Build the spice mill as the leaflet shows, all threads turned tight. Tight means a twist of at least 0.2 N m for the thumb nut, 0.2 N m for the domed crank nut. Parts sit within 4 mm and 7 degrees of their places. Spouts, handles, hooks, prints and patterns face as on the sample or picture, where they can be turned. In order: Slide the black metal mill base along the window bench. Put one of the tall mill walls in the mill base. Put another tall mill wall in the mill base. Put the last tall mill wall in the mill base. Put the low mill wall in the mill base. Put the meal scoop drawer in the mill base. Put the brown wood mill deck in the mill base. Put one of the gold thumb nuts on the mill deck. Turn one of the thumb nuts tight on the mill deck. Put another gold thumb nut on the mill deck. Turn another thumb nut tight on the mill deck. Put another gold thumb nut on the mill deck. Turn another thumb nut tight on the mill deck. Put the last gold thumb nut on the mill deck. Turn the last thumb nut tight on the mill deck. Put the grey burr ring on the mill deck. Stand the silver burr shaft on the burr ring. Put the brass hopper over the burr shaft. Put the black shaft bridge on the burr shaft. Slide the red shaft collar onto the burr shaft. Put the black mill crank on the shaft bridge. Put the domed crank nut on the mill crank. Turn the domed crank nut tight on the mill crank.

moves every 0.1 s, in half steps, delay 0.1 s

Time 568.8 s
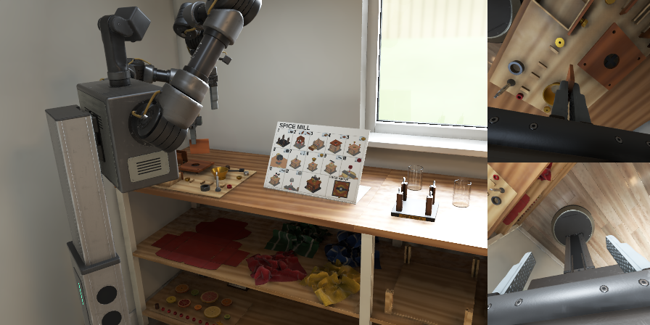C519 R461580611500600500552500415110e493501555 L434647737501600501501499600005e376560732

L545462388498472501500e549458489
L533468410498478501500e540468491
L522478433498484501500e529484494
L511488464498490499500e514490496
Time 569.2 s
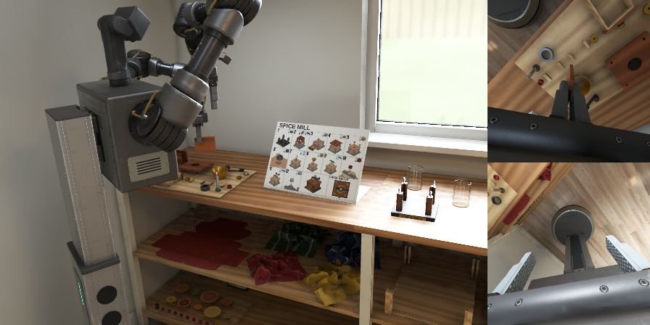C519 R461580611500600500552500415110e493501555 L441641719500600501486499599005e384553730

hold
hold
hold
hold
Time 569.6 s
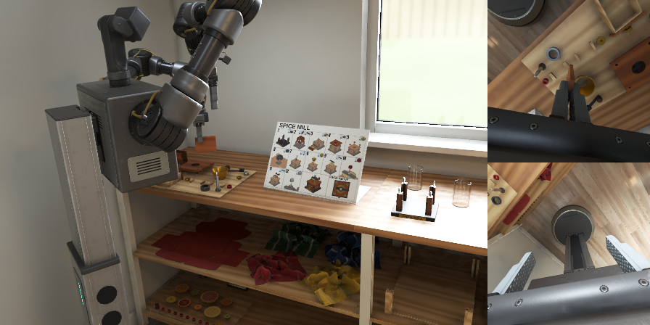C519 R461580611500600500552500415110e493501555 L441640717500600500484500599005e385553730

B501500498
B505500491
B510500481
B515500471
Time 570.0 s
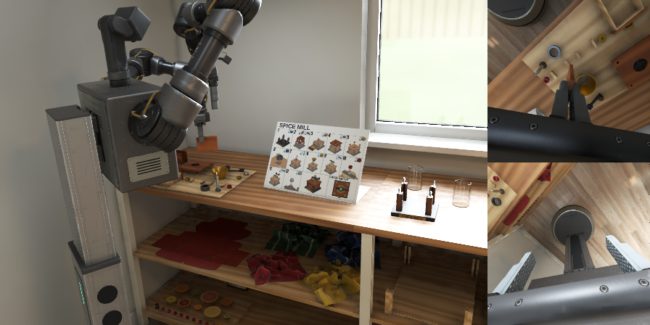C519 R463579610500600500550500413110e494501553 L446640717501600500486500599005e390553731

L508502500 B520499462
R507502498 L507500498 B525499452
B529499445
R503500497 L503500497 B533498438
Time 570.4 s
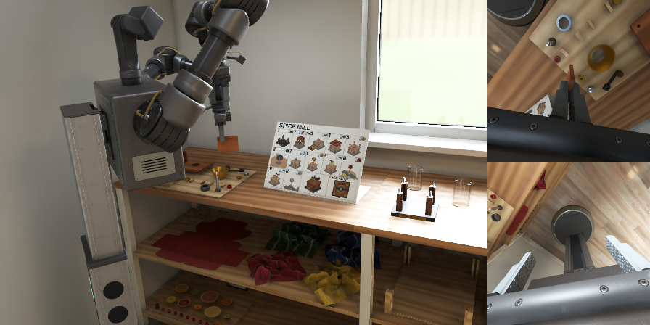C519 R477580605500600500538500407110e499501544 L474640713501600500500500600005e421553734

B536498431
B538497427
L502498499 B541497422
L503498497 B543497420
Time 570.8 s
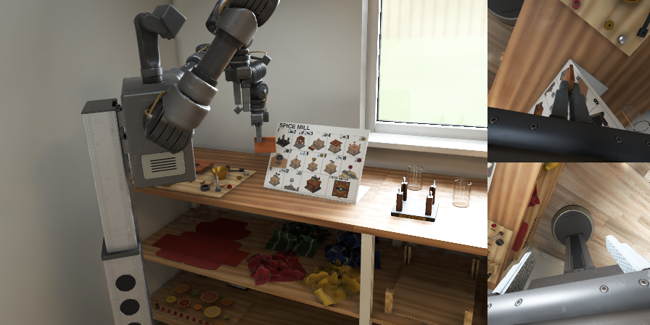C519 R496580593500600500517500401110e505501528 L518640698501600500522500598005e470553731

B543497420
B544496417
B543496419
B541497424
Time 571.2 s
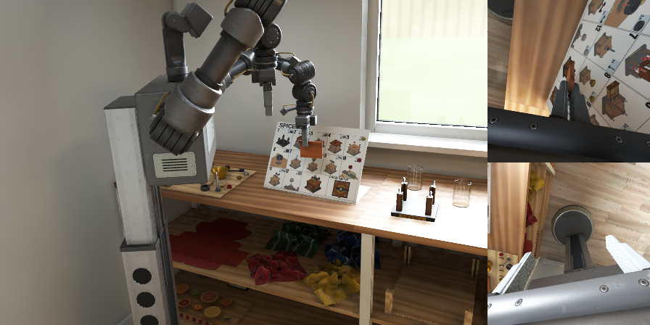C519 R515580574500600500492500400110e507501510 L562640671500600500545500589005e523553714

B539497428
B537497430
B534497436
L498498499 B530498445
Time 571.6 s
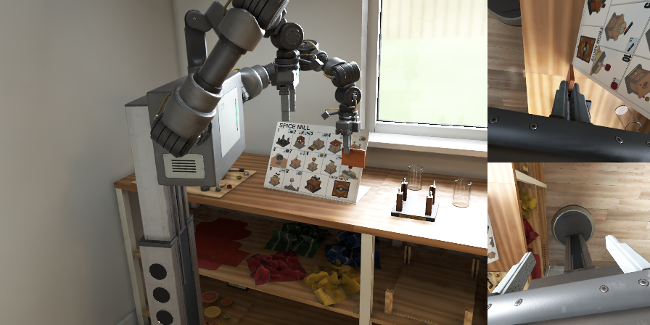C519 R527580555500600500471500404110e506501494 L593640640500600500563500578005e564553691

B526498452
L495498503 B522498460
B517499469
L496498505 B512499478
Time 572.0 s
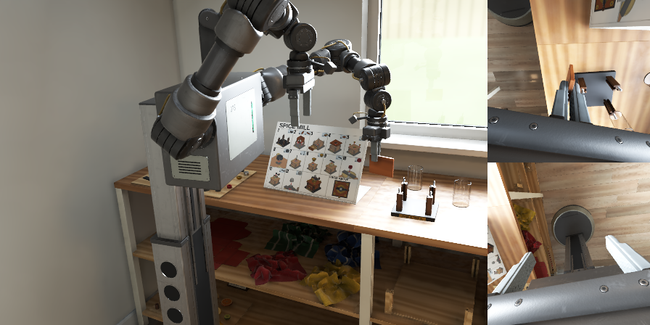C519 R532580542500600500460500408110e504501484 L608640619500600500572500570005e586553673

B506499487
L496498505
R496498505
hold
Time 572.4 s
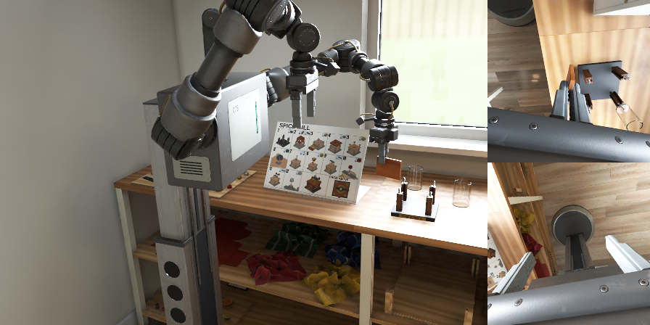C519 R533580541500600500458500409110e503501483 L610640616500600500573500568005e589553670

L500500500
hold
hold
hold
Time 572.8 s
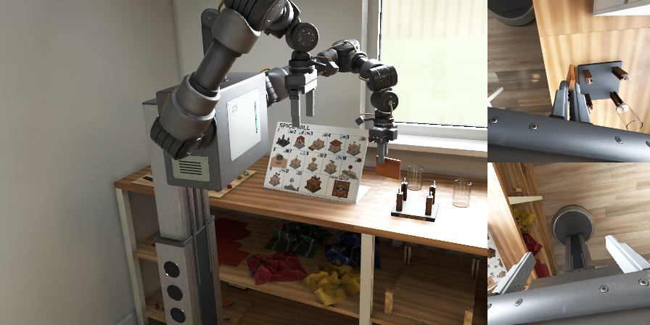C519 R533580540500600500458500409110e503501483 L610640616500600500573500568005e589553670

hold
hold
hold
hold
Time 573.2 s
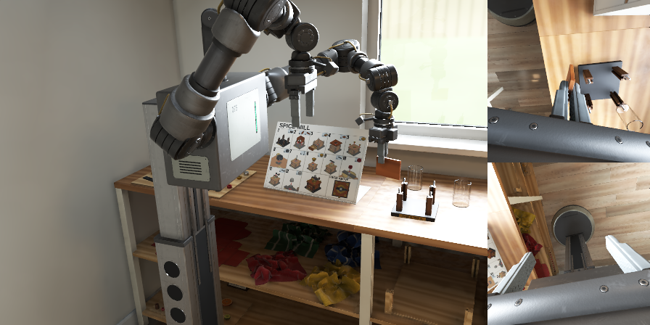C519 R532580541500600500458500409110e503501483 L610640616500600500573500568005e589553670

L532508512500492500500 B500500500
L566516524500484500500
L599526539500476500500
L616532551500472500500
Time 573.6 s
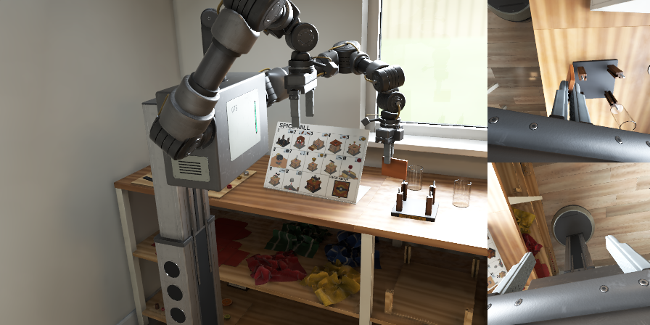C519 R532580540500600500458500409110e503501483 L621643619500600500567500574005e590555669

L622532561501470498500
L617532564501472498500e521524463
L593530552501478498500e520522462
L564530538501484498500e516520467
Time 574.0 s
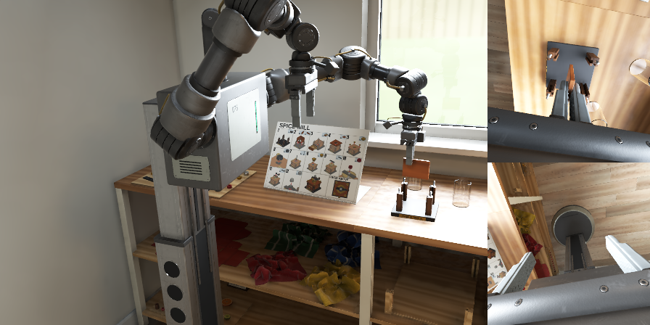C519 R533580541500600500458500409110e503501483 L643649631499600499552501585005e594560662

L532520520
L512508508
hold
hold
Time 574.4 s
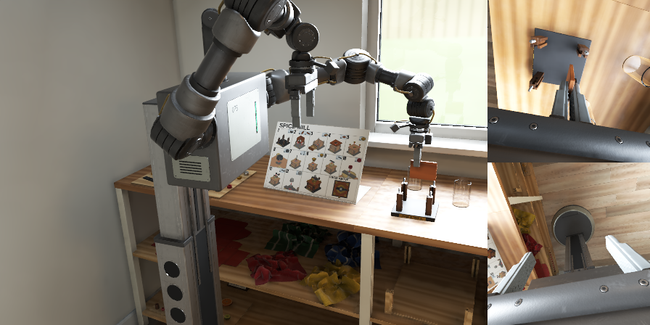C519 R532580541500600500458500409110e503501483 L647652633500600500549500587005e595562660

hold
hold
L498502514500498500500
L496502528
L494504534500496500500
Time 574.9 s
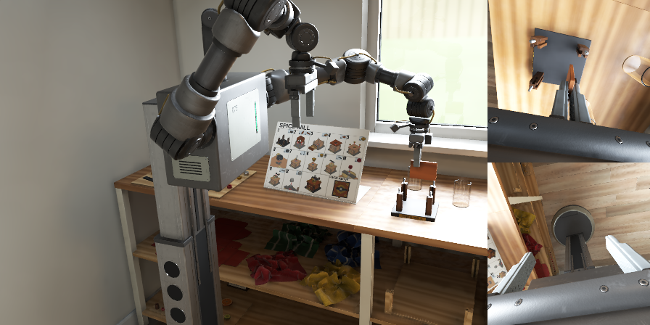C519 R533580540500600500458500409110e503501483 L647652635500600500549500587005e594562661

L496506528
L496508520
L499510510
L499520504
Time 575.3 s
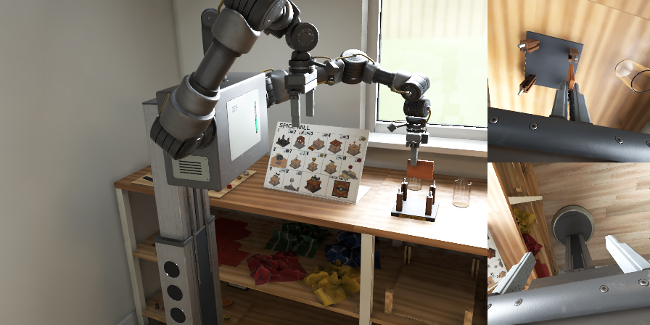C519 R532580541500600500458500409110e503501483 L646653640500600500547500588005e594563664

L500528500
L500528500
L500522500
hold
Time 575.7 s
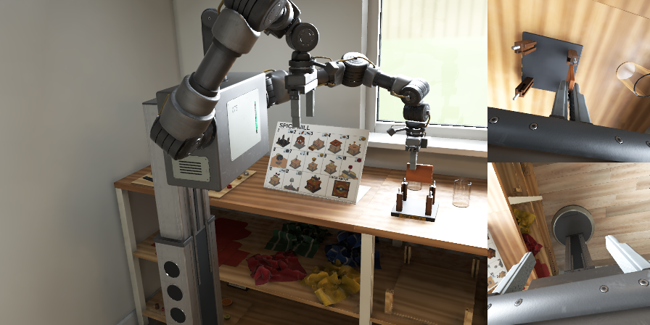C519 R532580540500600500458500409110e503501483 L646658640500600500547500588005e594566664

L500504500
hold
hold
L500500500
L500504500
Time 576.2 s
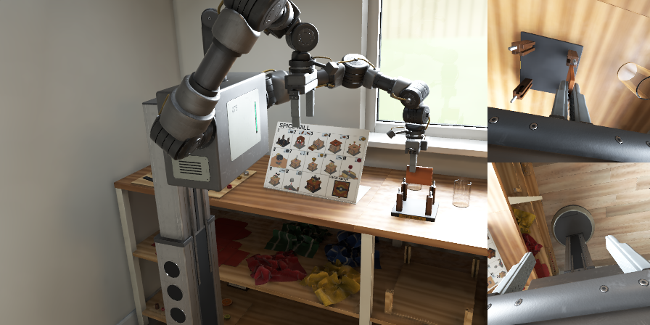C519 R532580540500600500458500409110e503501483 L646660640500600500547500588005e594566664

L500508500
L500510500
L500508500
hold
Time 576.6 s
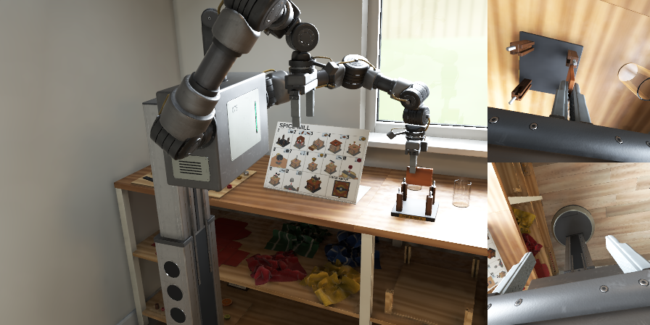C519 R532580541500600500458500409110e503501483 L646661640500600500547500588005e594567663

hold
hold
L498516499
L498534499
L498546499
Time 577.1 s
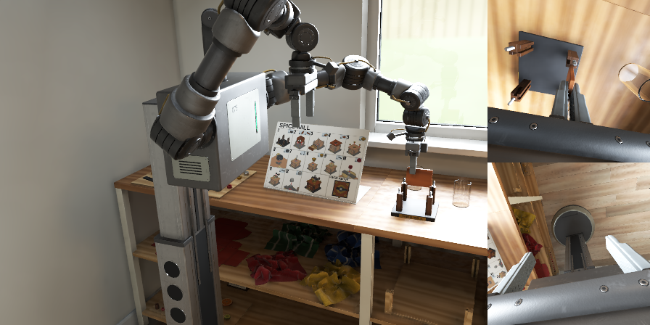C519 R532580540500600500458500409110e503501483 L646663640500600500547500588005e595569663

L500548500
L500546500
L500544500
L499538498
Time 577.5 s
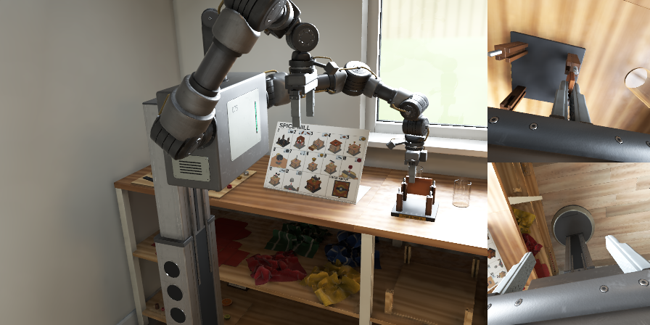C519 R533580541500600500458500409110e503501483 L646673640500600500547500588005e595575661

L498530499
L500516500
L500506500500500500500
hold
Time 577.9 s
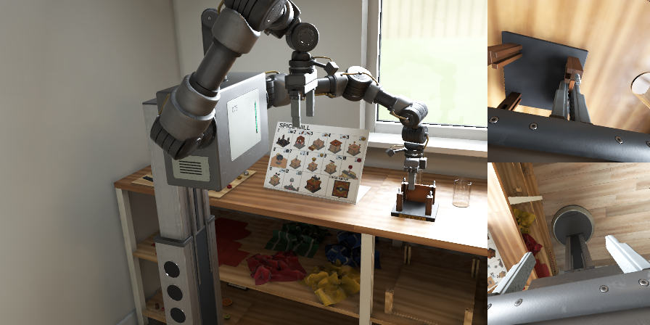C519 R532580541500600500458500409110e503501483 L646678640500600500547500588005e596578661

hold
L500500500500500500519
hold
hold
hold
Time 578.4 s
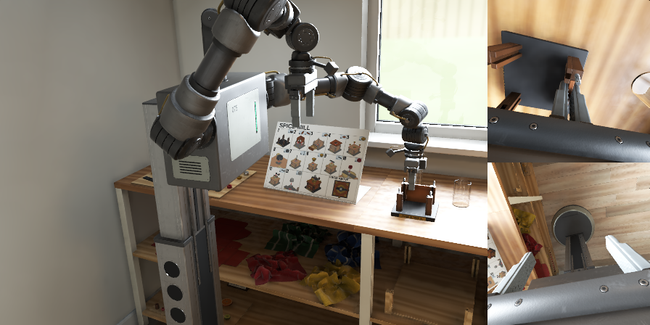C519 R532580540500600500458500409110e503501483 L646678640500600500547500588015e596578660

hold
hold
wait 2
L498470499
L499438504
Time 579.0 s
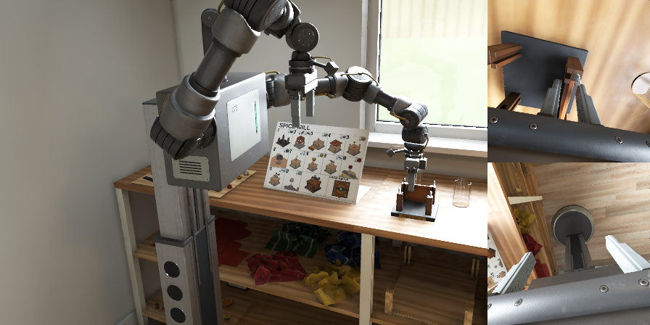C519 R532580540500600500458500409110e503501483 L646678640500600500547500588024e596577661

L500412523500506500500
L498406549500516500500
L494422586502526501500
L491446610502534501500
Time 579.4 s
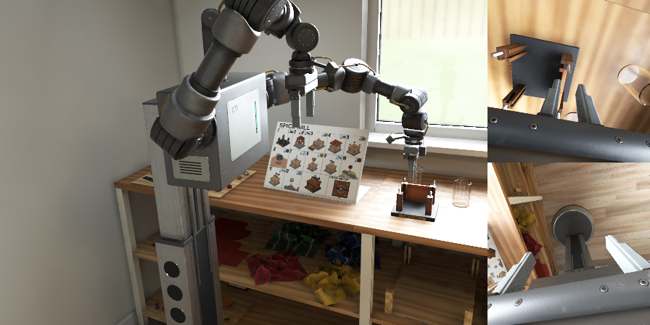C519 R532580540500600500458500409110e503501483 L646661646501600500553500585024e592567669

L486470625499538502500
L483484630499538502500
L474500630500538500500e464514560
L469512626502540499500
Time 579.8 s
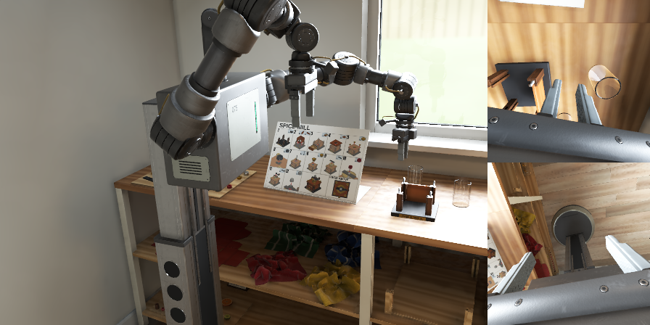C519 R532580541500600500458500409110e503501483 L644655671500600499572500569024e585566681

L463524627502540499500
L458528623500540500500
L455528616500538500500e461530547
L454526607500536500500e462528543
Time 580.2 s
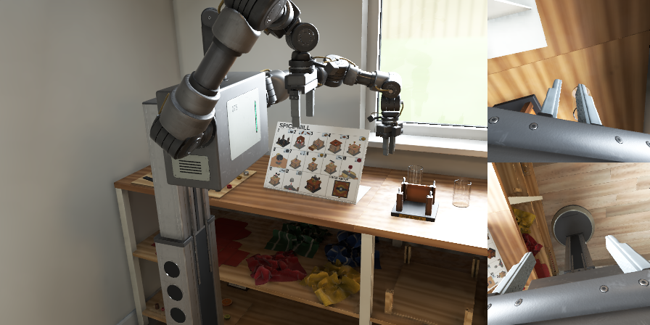C519 R532580541500600500458500409110e503501483 L637660695500600499588500547024e578570692

L460520586502528501500e472522531
L469514562502520501500
L485506531
L493502510500504500500
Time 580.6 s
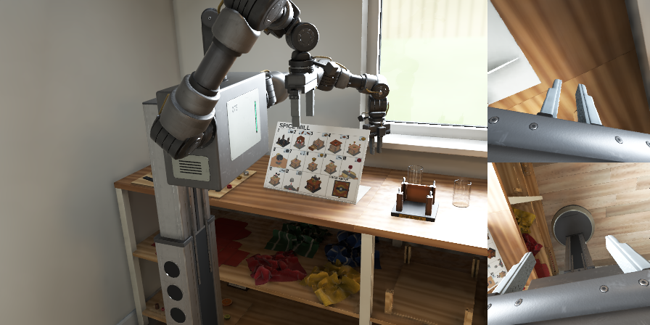C519 R532580541500600500458500409110e503501483 L630664711500600500595500531024e573574696

hold
hold
hold
L500500500 B498500502
